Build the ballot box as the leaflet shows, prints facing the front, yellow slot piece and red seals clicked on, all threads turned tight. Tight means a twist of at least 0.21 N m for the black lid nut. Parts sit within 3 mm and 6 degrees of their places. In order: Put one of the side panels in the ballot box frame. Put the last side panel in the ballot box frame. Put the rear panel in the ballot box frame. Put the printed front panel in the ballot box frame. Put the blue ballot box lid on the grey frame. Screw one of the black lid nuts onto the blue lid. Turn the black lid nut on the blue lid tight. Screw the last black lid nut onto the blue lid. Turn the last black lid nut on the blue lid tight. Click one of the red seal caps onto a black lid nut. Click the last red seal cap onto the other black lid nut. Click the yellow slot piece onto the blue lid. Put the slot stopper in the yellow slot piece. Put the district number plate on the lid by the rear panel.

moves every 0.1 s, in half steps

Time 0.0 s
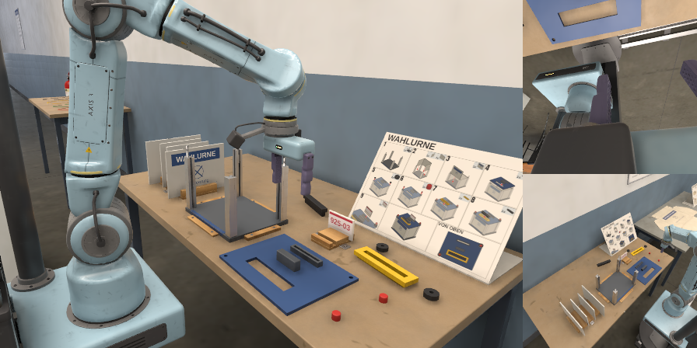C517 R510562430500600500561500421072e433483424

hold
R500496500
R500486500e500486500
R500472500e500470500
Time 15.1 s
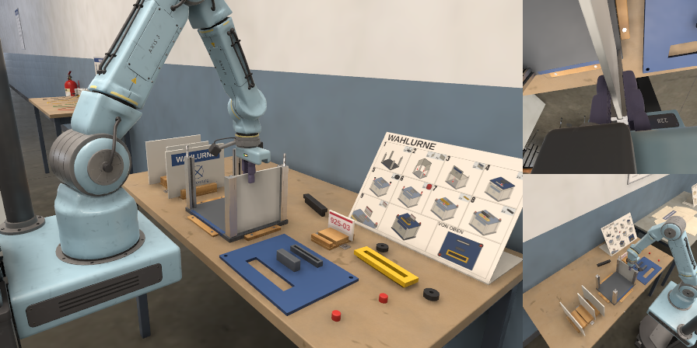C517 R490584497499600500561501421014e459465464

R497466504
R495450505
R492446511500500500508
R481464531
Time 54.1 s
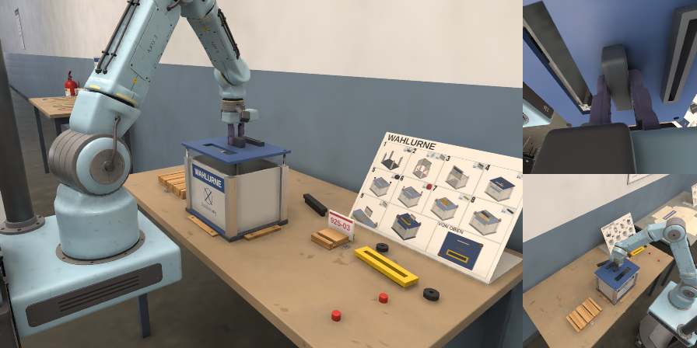C517 R479565526499600500579500561019e454463466

hold
R500500498
hold
R500498500
hold
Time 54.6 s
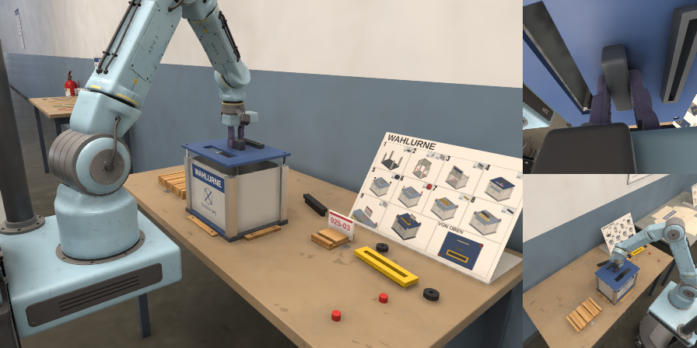C517 R479567525499600501579500561019e454464467

R500506500
R500516500
R500524500
R500528500
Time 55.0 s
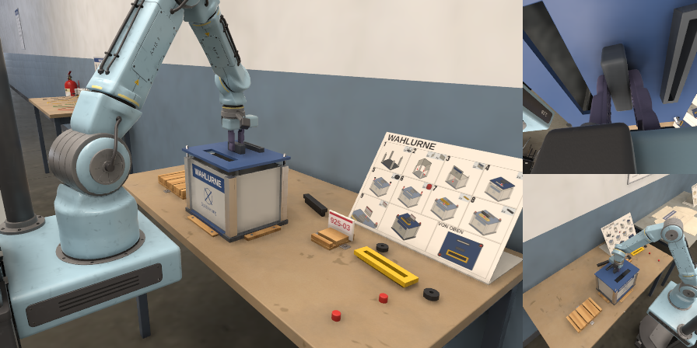C517 R479570526499600501579500561019e455465468

R498524500
R498516500
hold
R500500500
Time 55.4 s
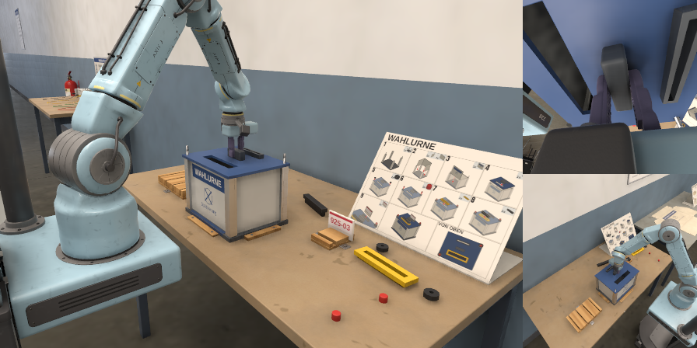C517 R479574525499600501579500561019e456467470

hold
hold
R500502500500500500510
R500502500500500500508
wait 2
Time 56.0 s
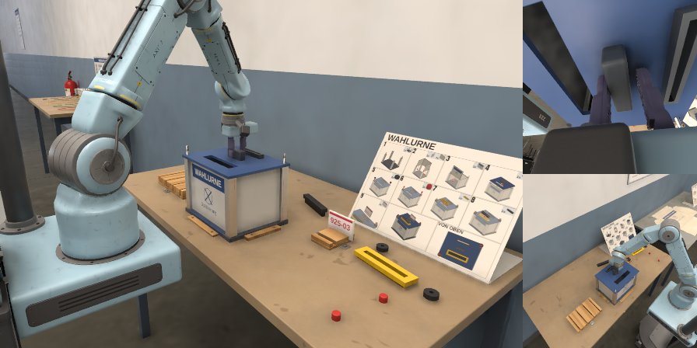C517 R479575525499600501579500561028e457467470

hold
hold
R498484498
R496464497500502500518
R496434497
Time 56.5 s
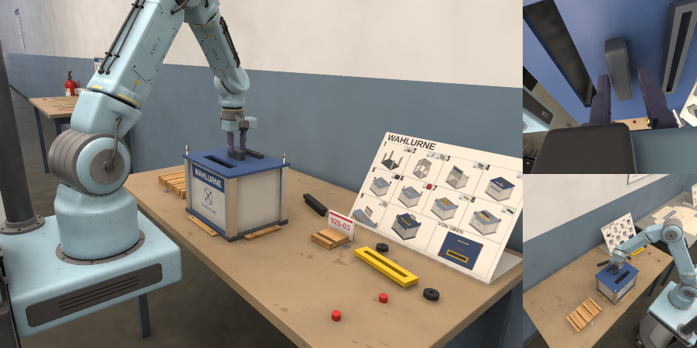C517 R478569525499600501580500560034e455465468

R500416498
R513424492500502500500
R529446486500504500500
R551482474
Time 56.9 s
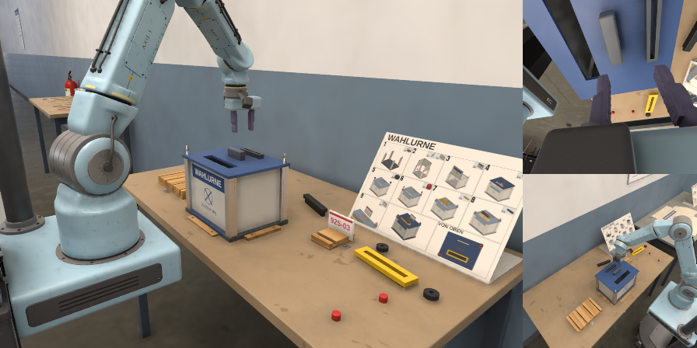C517 R483554523500600501581500559046e451460461

R571514463500502500500
R582532456500504502500
R587536453
R587538453500502500500
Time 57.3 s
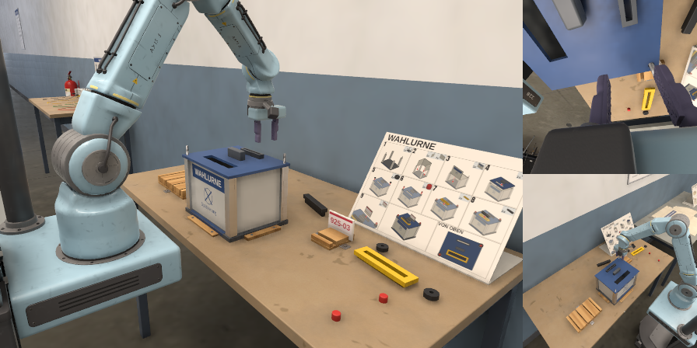C517 R498560515499600501582501557046e460463459

R588538453500504498500e547524499
R589538451
R587538453500502500500
R589538451500504500500
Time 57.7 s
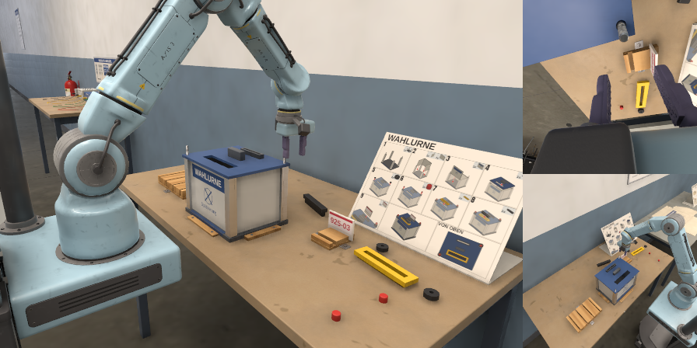C517 R518569504499600501583500556046e472469458

R587538453
R587538453500502500500
R588538453500502500500
R587538453500504498500
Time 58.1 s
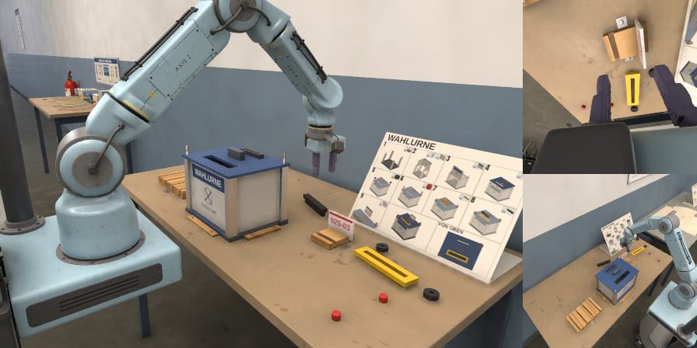C517 R540578493499600501584501554046e485477455

R585538453
R587538453498502500500
R588538453498504500500
R584542455
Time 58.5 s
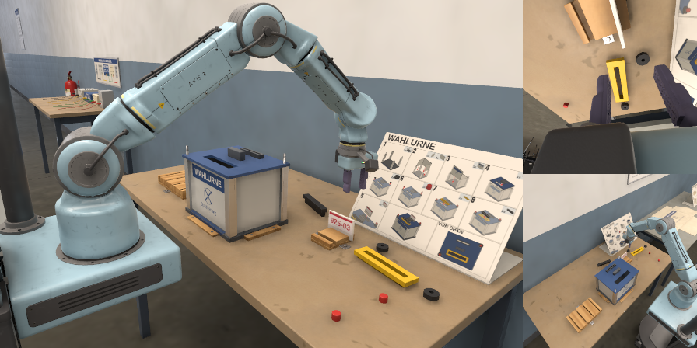C517 R560587483499600501586501551046e498489451

R582550454500502498500
R573564461500502500500
R562576469500504500500
R544588479
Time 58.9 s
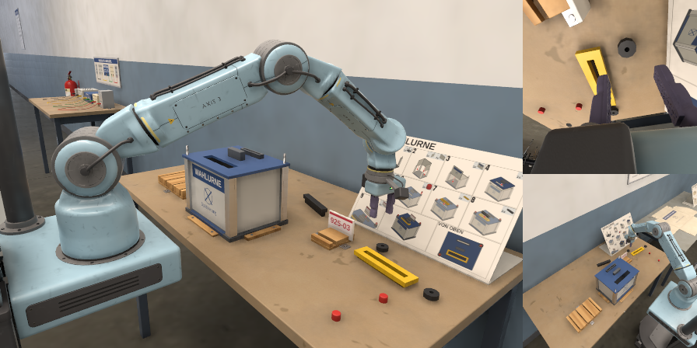C517 R575602475499600501587501549046e509506448

R526590488500502498500
R511572496
R504546499500502498500
R500520500
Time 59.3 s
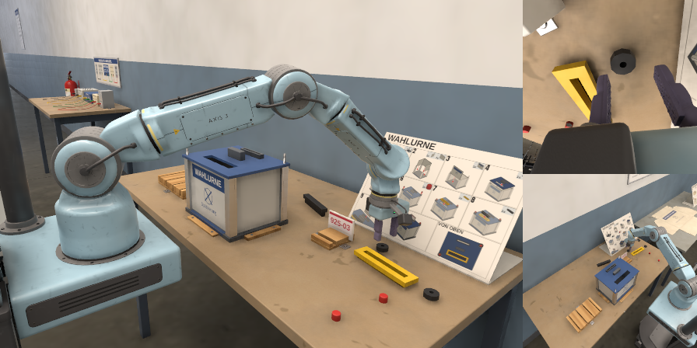C517 R577616473500600501588500548046e514518448

hold
hold
hold
R500508502502504502500
R500518502502508502500
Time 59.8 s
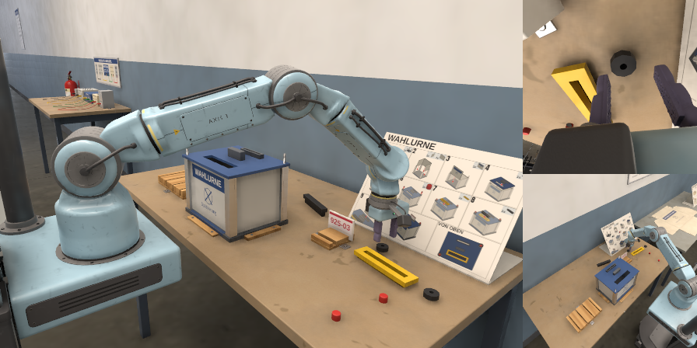C517 R577616474499600501588500547046e515519448

R500528500500508500500
R500530500500508500500
R500526502500506500500
R502520500
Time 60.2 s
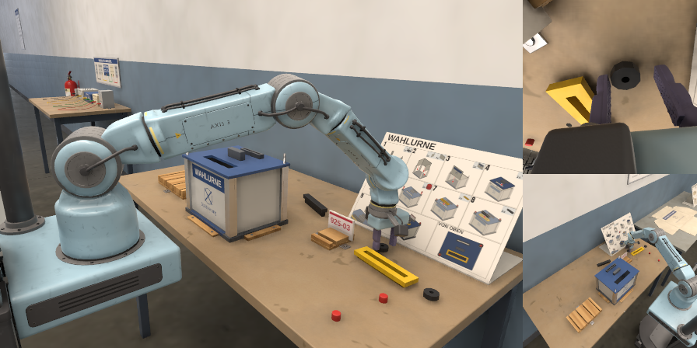C517 R577622474499600501591501542046e516524449

R502508500
hold
R500500500500500500460
R500500502500500500460
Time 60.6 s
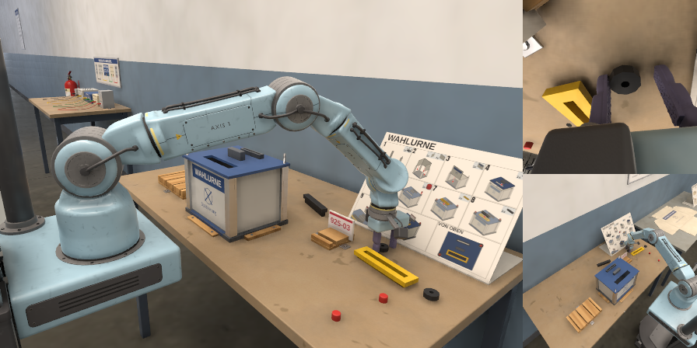C517 R577623474499600501591500542045e516525449

R500502500500500500460
R500502500500500500464
hold
hold
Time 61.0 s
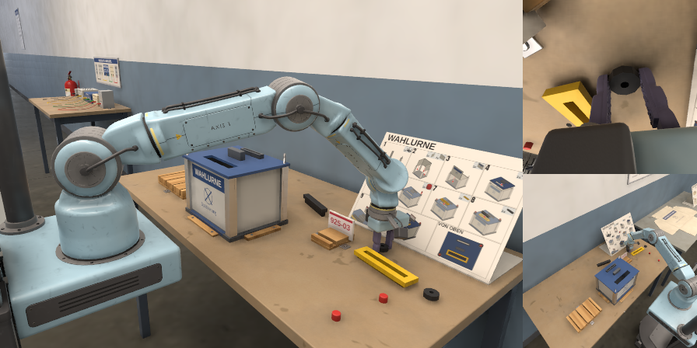C517 R577623474499600501591500542030e516525449

hold
hold
R500484500500496500500
R498464500500488500500
R491438505500474500500
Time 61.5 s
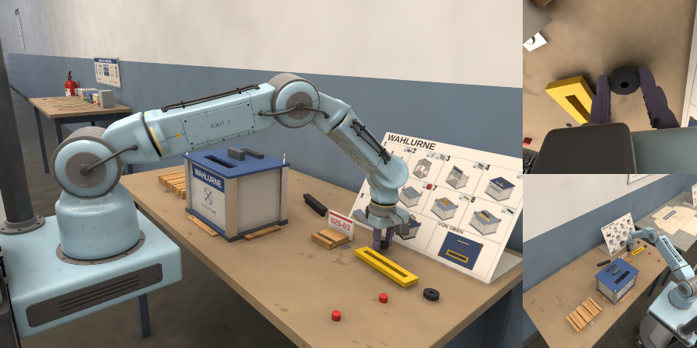C517 R577620474499600501589500545030e515522448

R482424513500462500500
R459424528500454500500
R439432541500450500500
R432436548500448500500e459424516
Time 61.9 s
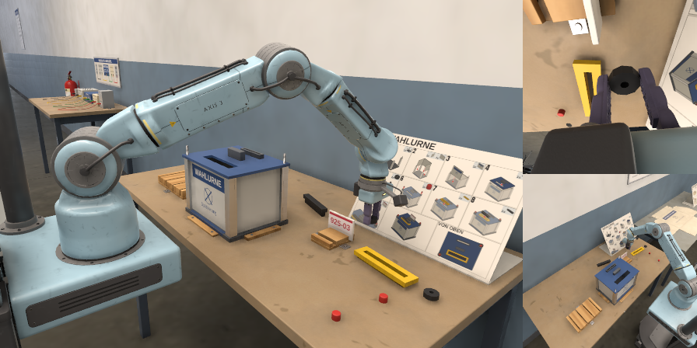C517 R569604479500600501569499572030e509506448

R429436549500448502500
R427436549500450502500
R427436549500450500500
R427436549500448500500
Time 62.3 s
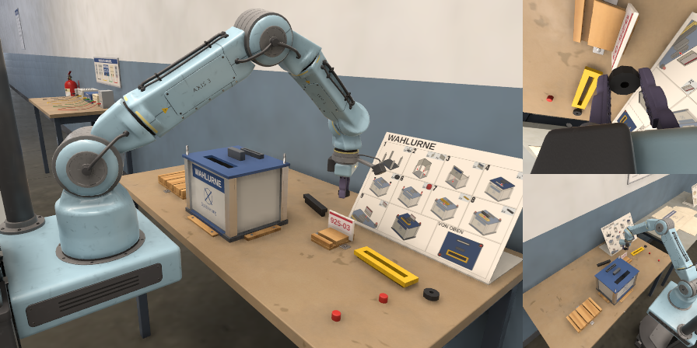C517 R555591489499600501540499592030e499491450

R427436549500448502500
R429436549500450502500
R429436549500450500500
R429436551500448500500
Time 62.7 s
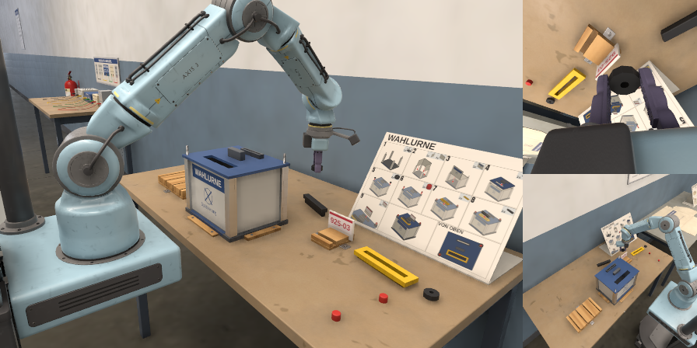C517 R537575501499600501497499600030e489479451

R429436549500448500500
R434442544500452502500
R441450541500458502500
R459476530500464500500
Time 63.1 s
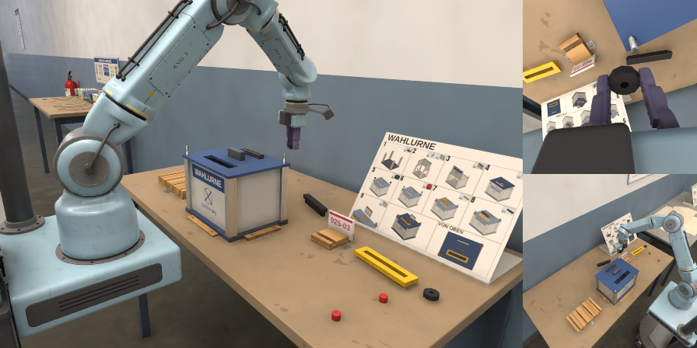C517 R522562511499600501460499592030e481472451

R477506517500470500500
R491526507500480500500
R498532502500488500500e525518494
R500522500500492500500
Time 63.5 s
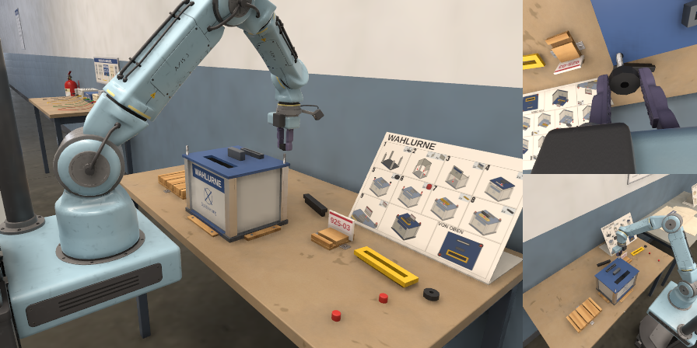C517 R519566513499600500445499584030e483474451

hold
hold
hold
hold
hold
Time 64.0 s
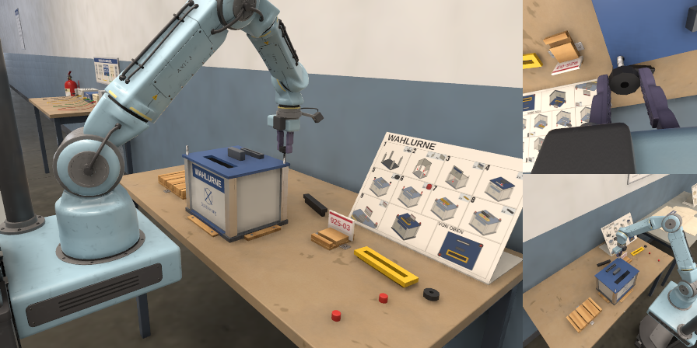C517 R519567513499600500444499583030e484475451

R500500498
R501502496
R500508498
R500512500
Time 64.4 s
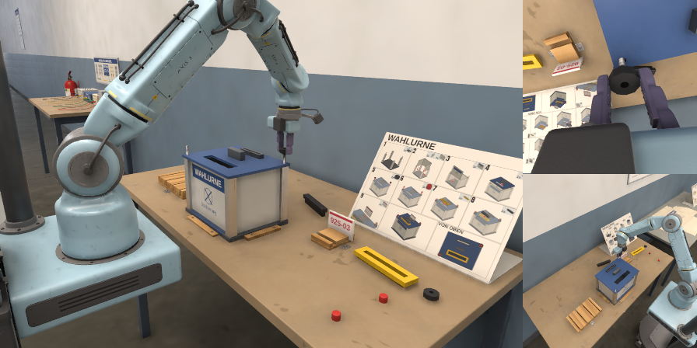C517 R519568512499600500444499583030e484475451

R500508500
hold
R500500500
hold
R500502500
R500512500
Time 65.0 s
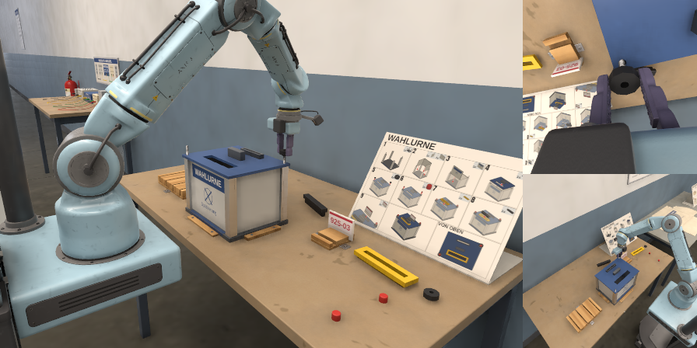C517 R519569512499600500444499583030e485475451

R500522500
R500522500
R498518500500504500500
R496510497500526500500
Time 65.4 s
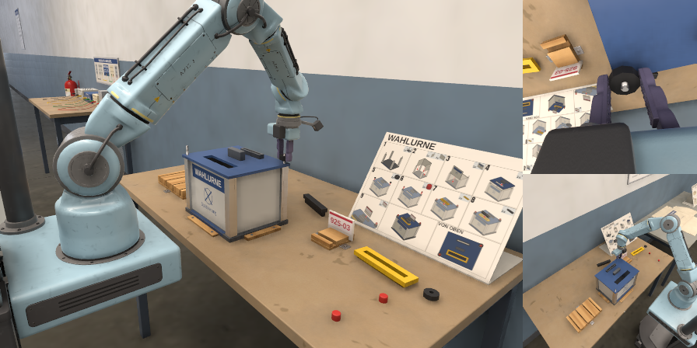C517 R519574512499600500445499584030e486477452

R494504497500552500500
R490502498500578500500
R488502498502596500500
R486502502502604500500
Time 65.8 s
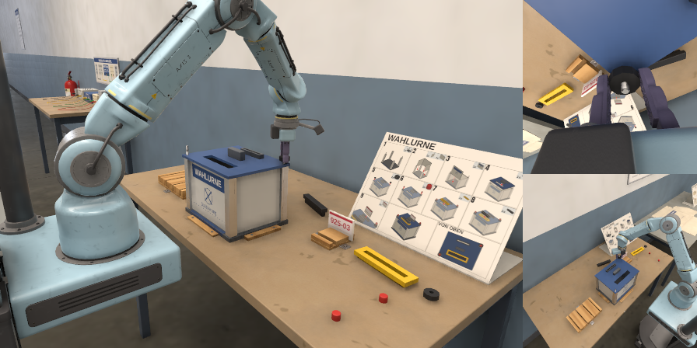C517 R517574512499600501497499600030e482475455

R485500504500608500500
R487500506500610500500
R489500508502610500500
R492500511500612500500
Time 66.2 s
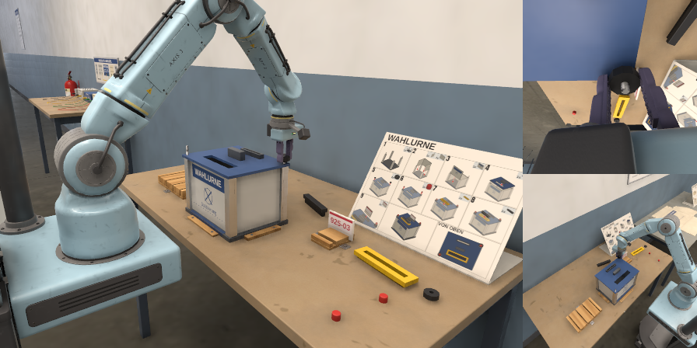C517 R514574513499600501573500569030e475472461

R494500513500612500500
R498500514500616500500
R500500514500616500500
R504500515500616500500
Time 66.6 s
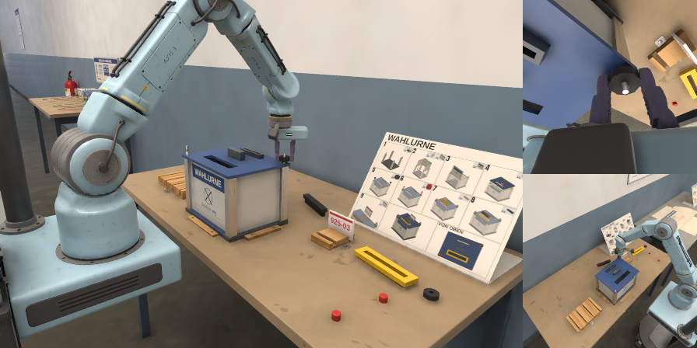C517 R513574516500600501599501488030e469472469

R506500513500616500500
R510500512500616500500
R513500508500614500500e473514540
R513500506500616500500
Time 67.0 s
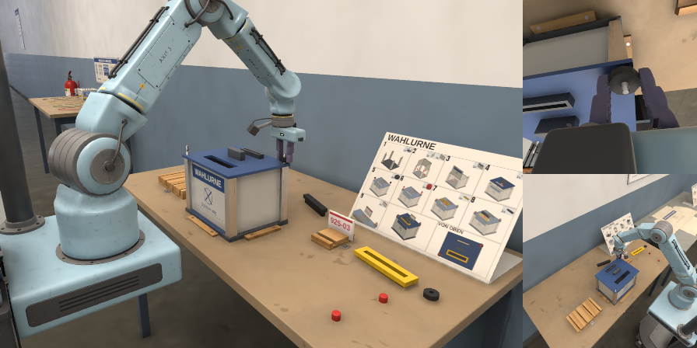C517 R514574518500600500563501422030e464475477

R516498503500616500500
R514498498500614500500
R515498496500614500500
R513498492500616500500
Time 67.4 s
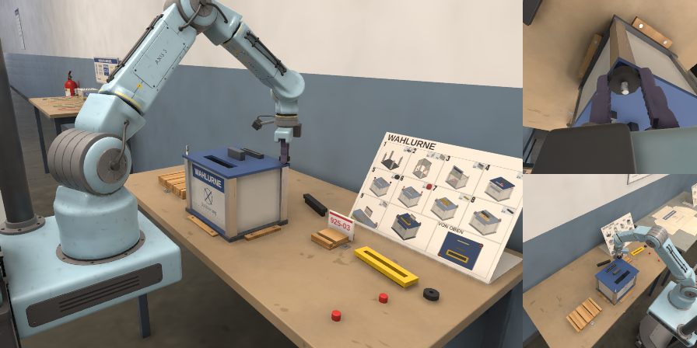C517 R518574519499600500470500405030e459478484

R514498490500616500500
R510498487500616500500
R508498485500616500500
R505498485500616500500
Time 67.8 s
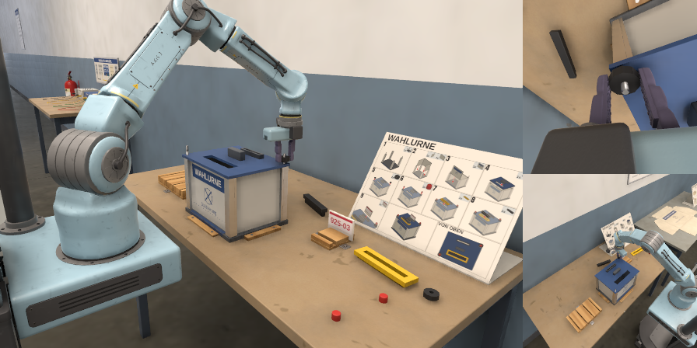C517 R520575517499600500407499464030e455482491

R501498484500616500500
R497498483500614500500
R494498485500614500500
R492498487500616500500
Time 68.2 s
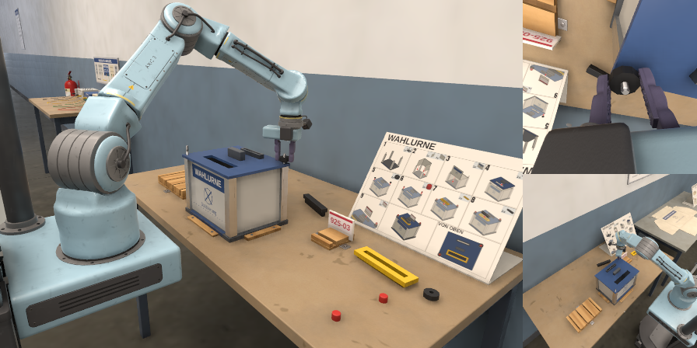C517 R520575514499600500413499549030e449488498

R490496488500616500500e465538541
R489496492500600500500
R491496494500576500500
R494496497500548500500
